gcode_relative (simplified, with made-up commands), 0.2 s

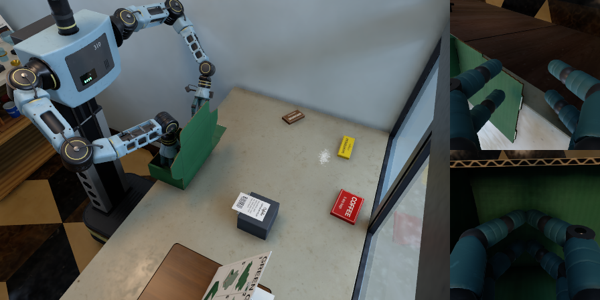R 443 -37 39, 0 0 -100, -1 100 0, 0, tips 18 -6 131, 19 8 131, -19 8 132, -19 -6 131. L 368 294 13, 11 -61 -78, -15 77 -62, 45, tips 18 31 131, 19 -31 132, -19 -30 131, -19 31 131. Base. Camera 1007 -688 1024, -31 61 -73, 89 46 0

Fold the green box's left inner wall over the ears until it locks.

T1 G91 G1 X-0.5 Y-0.2 Z-13.7
T1 M100 (thumb) 0.0 5.6 -3.8
T1 M100 (index) 0.0 -8.1 -4.7
T1 M100 (middle) 0.0 -9.0 -5.6
T1 M100 (ring) 0.0 8.1 -4.6
T2 G91 G1 X2.2 Y-12.8 Z-1.5 A0.0 B0.0 C0.0 S45.1
